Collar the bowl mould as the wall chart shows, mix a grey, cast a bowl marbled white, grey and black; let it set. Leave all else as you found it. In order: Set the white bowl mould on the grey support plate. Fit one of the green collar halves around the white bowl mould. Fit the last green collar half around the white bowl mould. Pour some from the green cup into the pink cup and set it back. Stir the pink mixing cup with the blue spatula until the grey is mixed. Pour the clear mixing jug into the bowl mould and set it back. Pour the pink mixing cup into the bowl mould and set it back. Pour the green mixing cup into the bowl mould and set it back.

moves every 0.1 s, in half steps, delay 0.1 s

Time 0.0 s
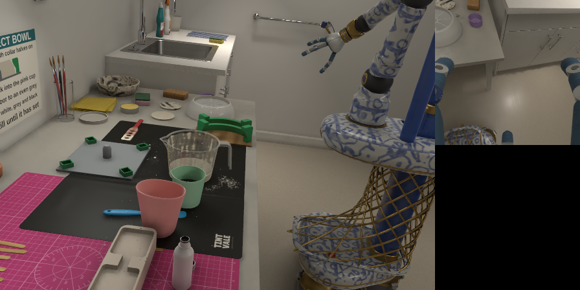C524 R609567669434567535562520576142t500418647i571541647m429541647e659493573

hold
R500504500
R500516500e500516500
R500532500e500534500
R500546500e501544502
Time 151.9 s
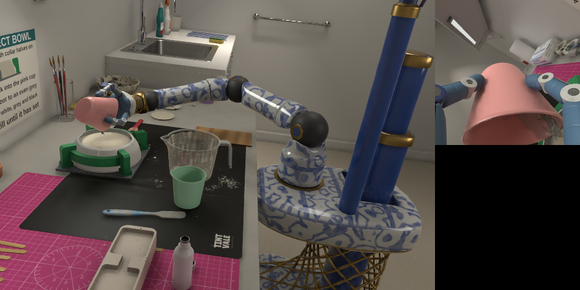C524 R423591498461485409494599486063t500459646i532516646m463519646e525588576

Ri486492496m519485494
hold
hold
hold
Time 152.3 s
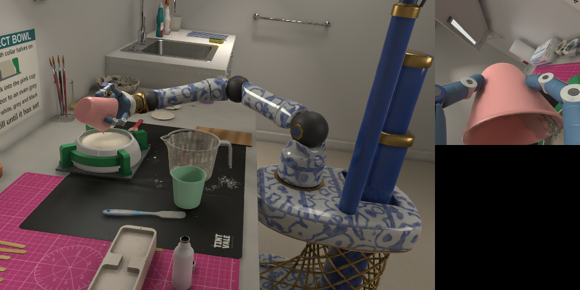C524 R423591498461485409494599486063t500459646i532516646m463519646e525588576

R499500498502500499500
R497500490513500496500
R493500483528500488500
R491498476544500481500
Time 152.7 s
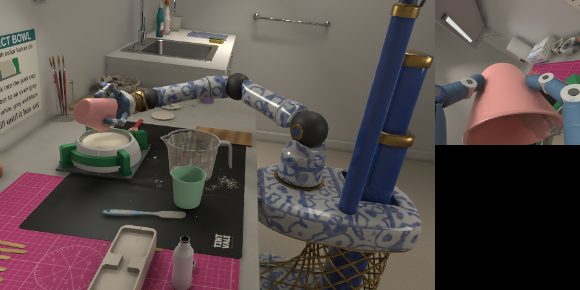C524 R422592497461491409496600493063t500459645i532516646m463519646e525586576

R487500468557500475500
R485500463567500472500
R485498456571498471500e473376379
R498492444574490476500e469402365
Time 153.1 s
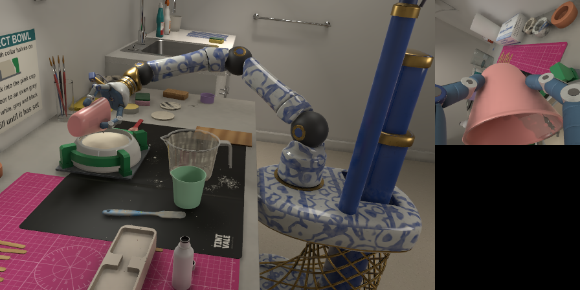C524 R420594490464536414513593534063t500459645i532516646m463519646e522560563

R515490431574480483500
R535488419571468492500
R551488410566456500500
R560488404565450500500
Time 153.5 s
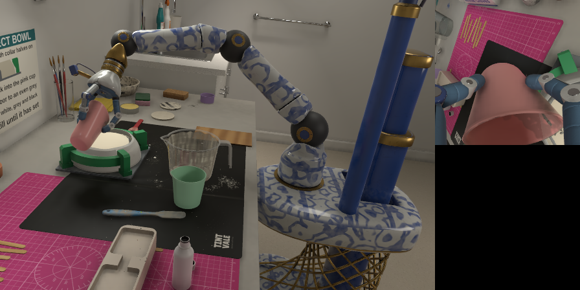C524 R425593476481578440511563577063t500459645i532516646m463519646e516544535

R561488403565448500500
R565492402561446501500
R572496404557442504500
R580502408552438508500
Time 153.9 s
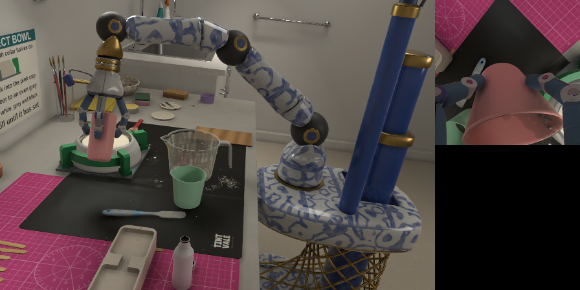C524 R438591458496597475477523594063t500459645i532516646m463519646e514541510

R588506410545434512500
R595510416535430513500e544466456
R598512422529426514500e549460475
R600516429521424517500e553456489
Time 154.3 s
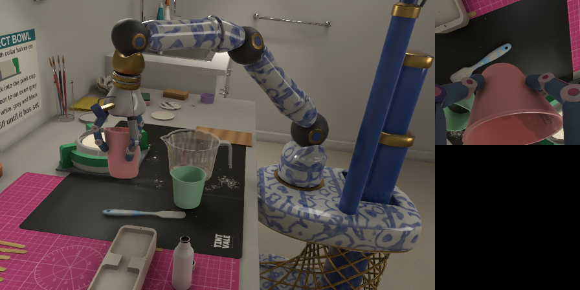C524 R456592440491600503434492575063t500459645i532516646m463519646e520536495

R602518435515424516500
R597524441513428515500
R585534448510438512500
R558554464506458507500
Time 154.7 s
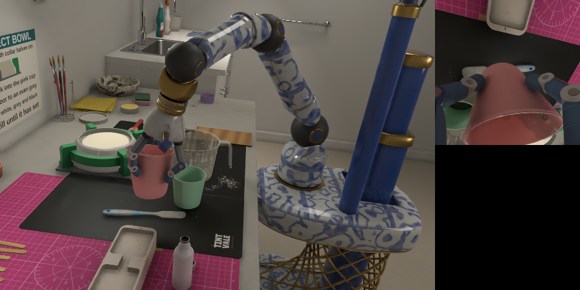C524 R476597427475597506408475530063t500459645i532516646m463519646e532527493

R530568481503478503500
R508566493500492500500
R502552499
R501538502
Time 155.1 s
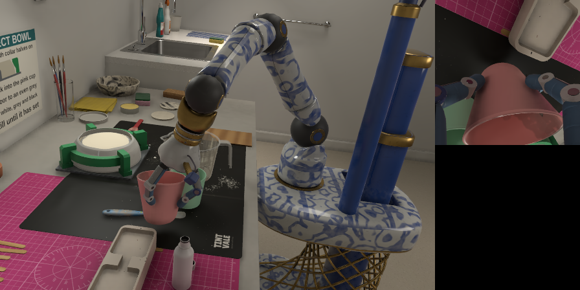C524 R482610424472596504405472514063t500459645i532516646m463519646e533527491

R500530500
R500518500e487508499
hold
hold
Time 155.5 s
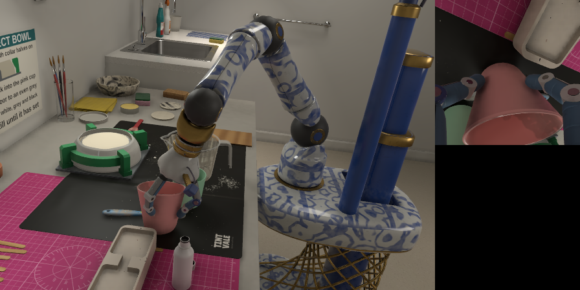C524 R482616424472596504405472515063t500459645i532516646m463519646e531528491

hold
hold
Rt499513497i490494497m515488495
Rt500504499i496498499m505496499
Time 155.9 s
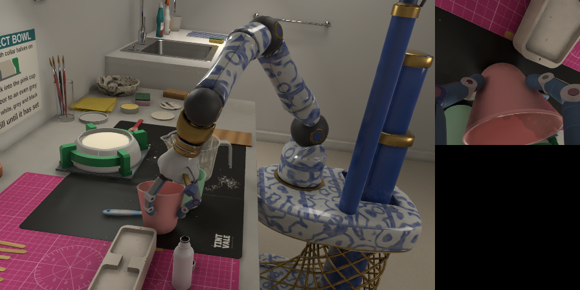C524 R482616424472596504405472515063t500459645i532516646m463519646e531528491

Rt500499500i501500500m499500500
Rt500499500i501501500m499501500
Rt500499500i501501500m499501500
R500500500t500499500i501501500m499501500
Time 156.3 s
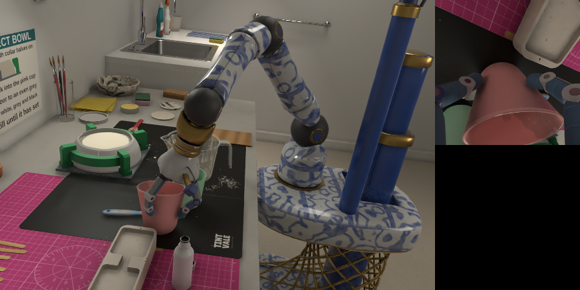C524 R482616424472596504405472515068t500456646i534517646m461521646e531528491

Rt500495500i506504500m496502500
Rt500488500i514510500m491506500
Rt500484500i517512500m487509500
Rt500483500i517511500m486510500
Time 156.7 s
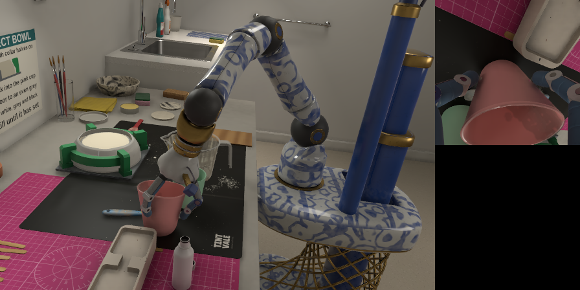C524 R482616424472596504405472515087t500448646i543523646m454525646e531528491

Ri511507500
Ri506504500
Rt500499501
hold
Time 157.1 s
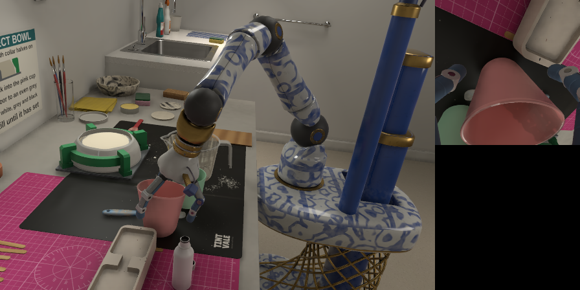C524 R482616424472596504405472515116t500434646i557532647m443533646e531528491

hold
hold
hold
hold
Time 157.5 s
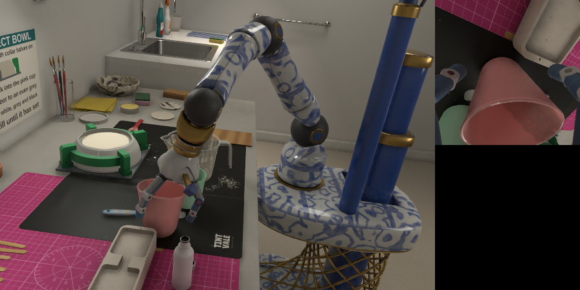C524 R482616424472596504405472515116t500434647i557533647m443533646e531528491

hold
hold
hold
hold
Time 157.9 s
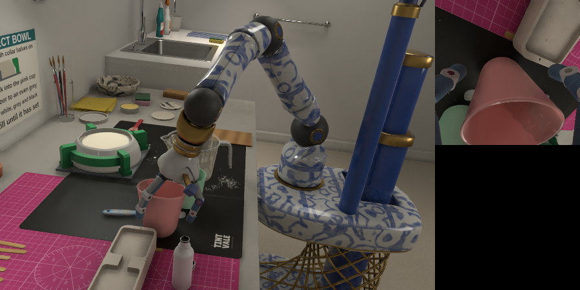C524 R482616424472596504405472515116t500434647i557533647m443533646e531528491

R504488499
R508476500
R510468499
R508466500
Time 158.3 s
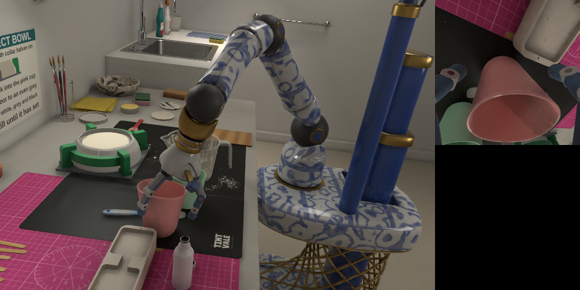C524 R483613423472596504405472515116t500434647i557533647m443533646e532527491

R512456499
R518440499t500504500i497499500m503498500
R524426505t500505500i495497501m506497501
R528420517t500511500i487492501m514492501
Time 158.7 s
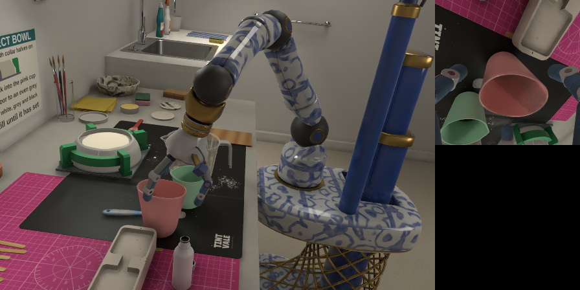C524 R486602423472596504405472515113t500436647i556532647m444532646e536524493

R533434549502498499500t500501500i497498500m503498500
R539458578502494499500t500507500i489494500m511494500
R539490597500494500500t500496499i505503499m494504499
R535516594500494500500m494504500
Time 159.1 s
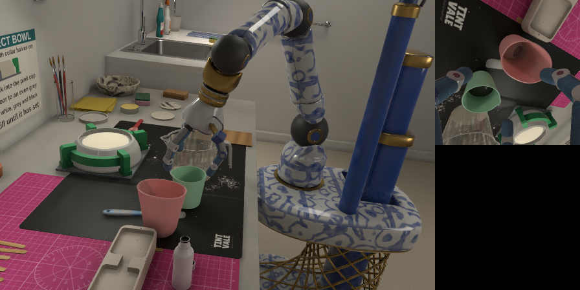C524 R493591435472596503405472512092t500443647i546526647m454526647e549517500

R528528583t500495500
R524530570501496498500
R519524551i502501500
R512518534
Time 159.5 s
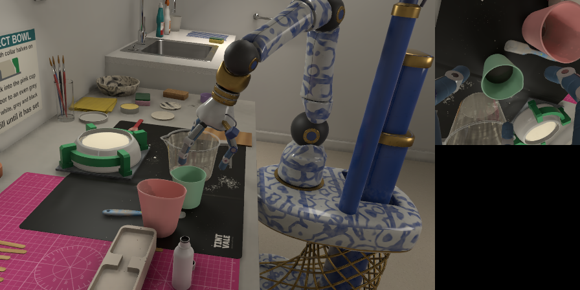C524 R499596451472596502404472509107t500438647i553530646m447531647e570512505

R506510519
hold
hold
hold
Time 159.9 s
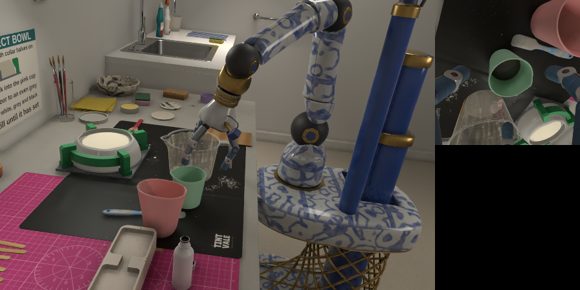C524 R500598455472596502404472509108t500438647i554531647m447531647e575511504

R492528502500494500500t500503500i498499500m501499500
R485556504500492500500t500508500i491495500m508495500
R480570504500492500500t500502500i498499500m501499500
R482566503t500506500i492495500m508496500
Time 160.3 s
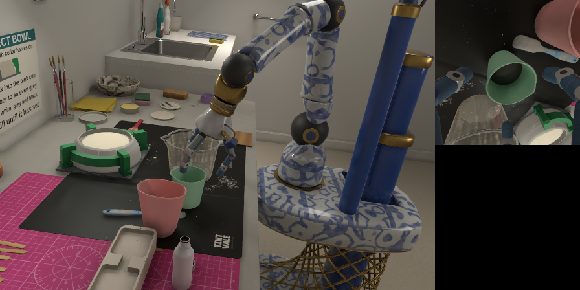C524 R498606455473596501404473505098t500443647i549528647m451529647e570511505

R482560503t500498500i498499500m501499500
R484554501t500501500i496498500m503498500
R487544499t500502500i500501500m500500499e454512505
R492532500t500504500m499501500e466510506
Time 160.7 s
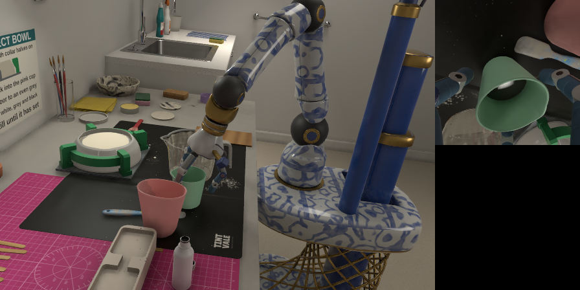C524 R494618455473596501404473504093t500444647i546526647m453527647e558513506

R496516501t500504500m499501500
Rt500499500i499499500m501499500
R500500500t500506499i489493499m512493499
Rt500502500i498499500m501499500
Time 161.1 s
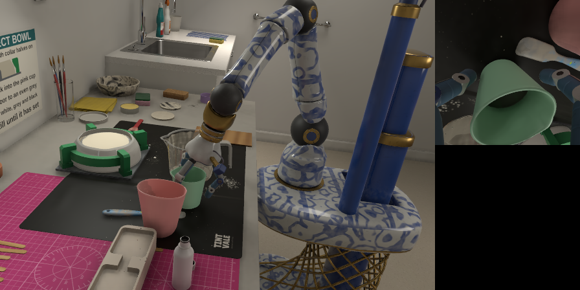C524 R494621455472596501404472504091t500447647i546527647m453527647e554515506

Rt500507500i496498500m503498500
Rt500510500i494497500
Rt500512500i490494500m501500500
Rt500501500i497498500m501500500
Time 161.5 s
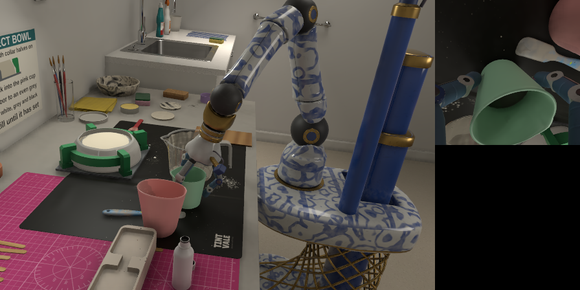C524 R494621455472596501404472504078t500455647i539523647m457524647e554515506

Rt500507498i491494498m512493498
Rt500514496i481488495m522487495
Rt500521494i474484491m528484492
Ri475485492m526485493
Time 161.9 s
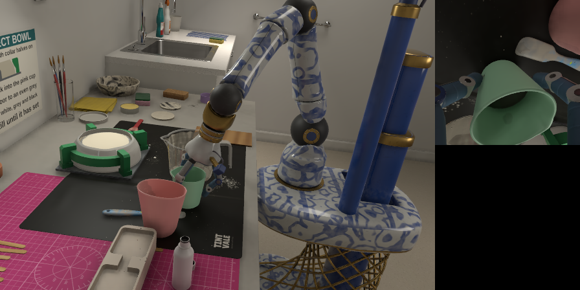C524 R494621455472596501404472504074t500456646i538522646m460523646e554515506

Rt500520495
hold
Ri475485492m523487494
hold
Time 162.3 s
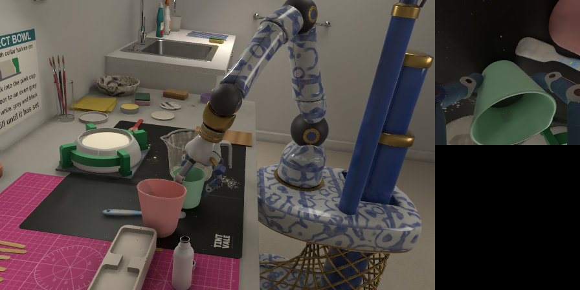C524 R494622455472596501404472504070t500458646i538522646m463521646e554515506

R500494500
R500478500
R500456500
R497436503500502500500m520490494
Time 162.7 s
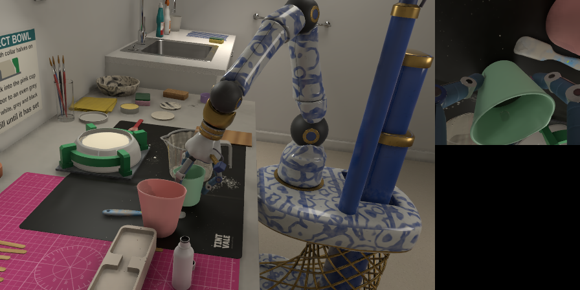C524 R494619455472596501404472504068t500458646i537522646m464520646e555515506

R488424503499508498500
R469426507497522497500i476484492
R449436513496536493500
R434456517495546491500
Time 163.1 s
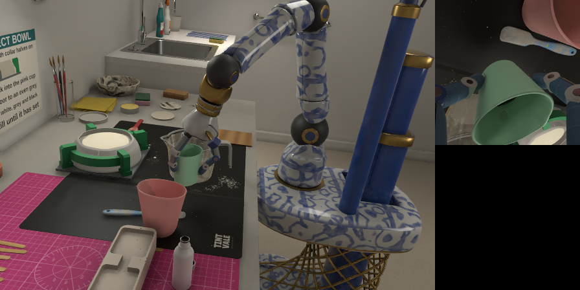C524 R489604456474597502405474515066t500459646i536520646m465519646e561513507

R426476519493552492500i477485492m519492495
R426488519493554492500
R426488519493554490500
R425488520493556490500
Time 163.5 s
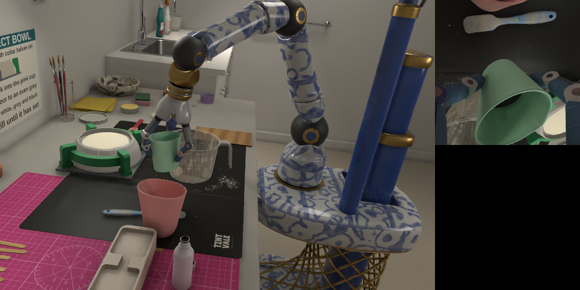C524 R475599460483598506415483550065t500460646i536519646m465520646e547517508

R425490522491554490500
R426490526490554493500
R425490528486552494500e440538509
R429492529484550494500
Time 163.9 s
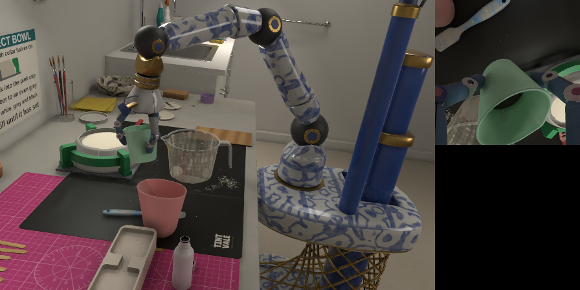C524 R459597465493600503441493580065t500460646i536518646m465520646e532525507

R430496533482550495500i477488493
R434496532480548495500
R437498533478544496500
R437498535475544499500
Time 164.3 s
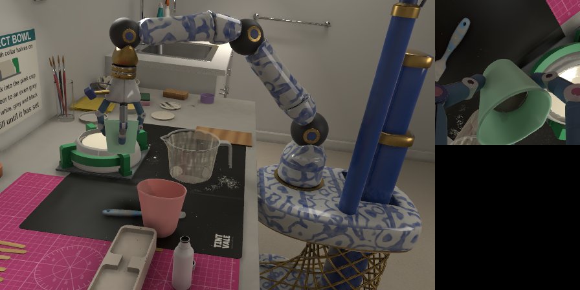C524 R445596471497600491473508596064t500460646i536519646m465520646e521533510

R438500537475544499500i477488492m519490494
R440500538473544500500
R440502538473542500500
R448500536475538501500
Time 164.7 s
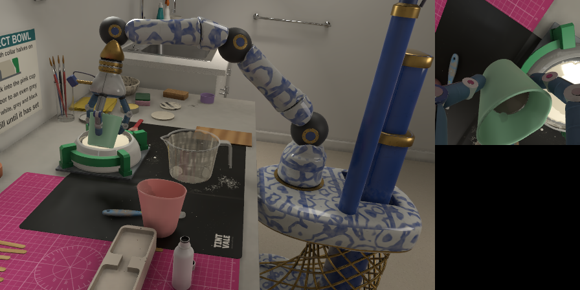C524 R431596478493596474504526596064t500461646i535519646m465520646e515540515

R451502533477534500500
R458502529480530502500
R465500523484526501500t500521495i473486491m525486492
R474500518488520501500
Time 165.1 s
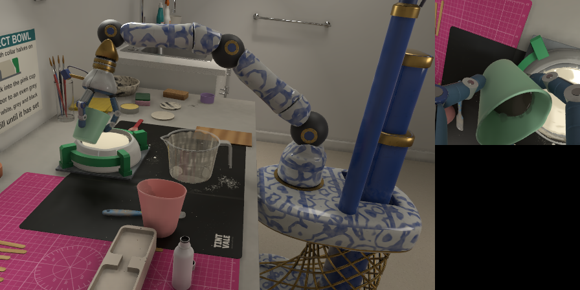C524 R421597484485591462527541587064t500461646i535519646m465520646e511545520

R479500514490516501500
hold
R497498503t500521493i473484490m525486491
hold
